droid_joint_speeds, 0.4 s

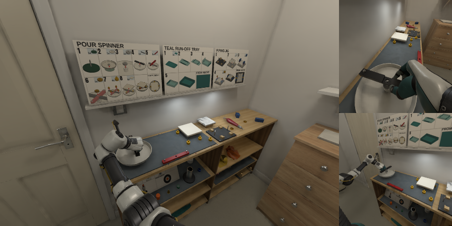R joints 49 -11 59 -49 -88 111, 666 -253 108, 51 -6 -86, -18 -98 -4, 8, tips 15 31 124, 15 64 125, 6 45 62, -10 43 56, -22 42 51. Torso joints 345. Base. Head -38 24. Camera 86 -59 618, 71 -56 -44, -61 -79 2

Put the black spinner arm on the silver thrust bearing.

[-0.02, 0.00, -0.03, 0.00, 0.04, 0.04, 1.00, 0.000, 0.000, 0.000, 0.000, 0.000, 0.000, 0.000, 0.000, 0.000, 0.000, 0.000, 0.000, 0.000, 0.000, 0.000, 0.000, 0.000, 0.000, 0.000, 0.00, 0.00]
